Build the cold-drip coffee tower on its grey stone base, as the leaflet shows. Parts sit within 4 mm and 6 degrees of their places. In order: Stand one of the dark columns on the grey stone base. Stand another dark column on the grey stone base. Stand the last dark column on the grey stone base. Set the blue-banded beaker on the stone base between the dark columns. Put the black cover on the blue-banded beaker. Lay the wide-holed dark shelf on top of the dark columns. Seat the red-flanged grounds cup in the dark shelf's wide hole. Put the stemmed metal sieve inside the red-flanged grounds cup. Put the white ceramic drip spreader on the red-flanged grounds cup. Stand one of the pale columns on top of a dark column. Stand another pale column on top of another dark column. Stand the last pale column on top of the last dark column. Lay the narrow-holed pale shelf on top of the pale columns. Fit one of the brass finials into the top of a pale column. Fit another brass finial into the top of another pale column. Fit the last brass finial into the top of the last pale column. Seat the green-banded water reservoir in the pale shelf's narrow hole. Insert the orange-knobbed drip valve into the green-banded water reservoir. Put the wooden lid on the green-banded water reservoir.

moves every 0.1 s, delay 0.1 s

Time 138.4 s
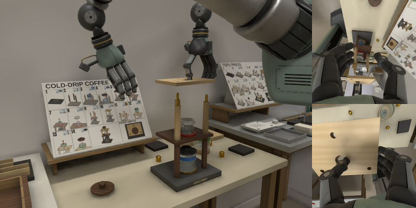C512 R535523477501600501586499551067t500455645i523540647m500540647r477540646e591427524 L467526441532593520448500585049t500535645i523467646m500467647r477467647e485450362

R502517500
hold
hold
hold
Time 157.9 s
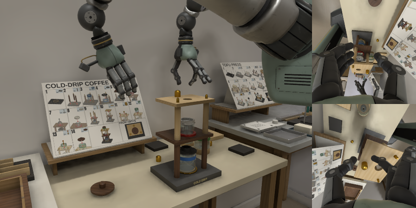C512 R526528496500600501582500443036t500473645i523597634m500526646r477598633e588433529 L467526441532593520448500585049t500535645i523467646m500467647r477467647e485450362

R528529536501494500500i500504497r500503498
R527528536501494500500
R527528537500495500500
R528529538500495500500i500504496e525516522
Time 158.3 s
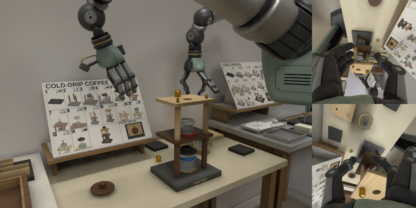C512 R539542513501600501587500451037t500472645i523599632m500526646r477602629e602442544 L467526441532593520448500585049t500535645i523467646m500467647r477467647e485450362

R527529537500495500500e525515519
R528529537500495500500i500504496e526524522
R527529537500494500500i500504496e527530524
R527531537500494500500i500504496e527530521
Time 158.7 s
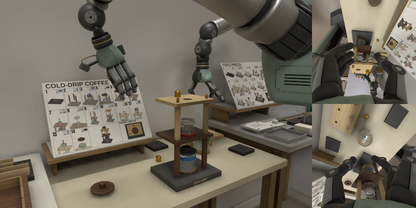C512 R550553527501600500590500457037t500472645i523599632m500526646r477603629e611448550 L467526441532593520448500585049t500535645i523467646m500467647r477467647e485450362

R526533536501495500500e526533518
R524537531501495500500e523536516
R520540527500494500500e519536513
R516545522e510534509
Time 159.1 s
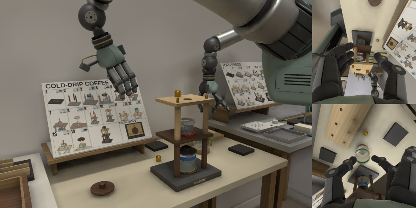C512 R562571543501600500594499467037t500472645i523599633m500526646r477603629e626466559 L468526441532593520448500585049t500535645i523467646m500467647r477467647e485450362

R512548516e505537507
R508550510501500501500i500504496e504541506
R506548506e499537503
R503540502e491523500
